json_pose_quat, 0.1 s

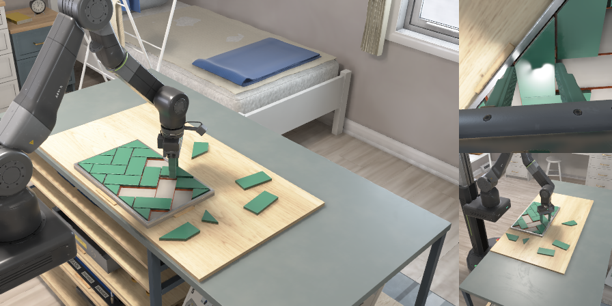R 547 -46 47, 0 0 -100, -70 -71 1, 49. Base. Camera -312 -1179 970, 59 62 -52, 73 -68 3
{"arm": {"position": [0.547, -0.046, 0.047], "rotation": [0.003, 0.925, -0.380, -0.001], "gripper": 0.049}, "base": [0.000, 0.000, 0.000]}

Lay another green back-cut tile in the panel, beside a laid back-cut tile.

{"arm": {"position": [0.546, -0.045, 0.043], "rotation": [0.000, 0.923, -0.384, 0.002], "gripper": 0.044}}
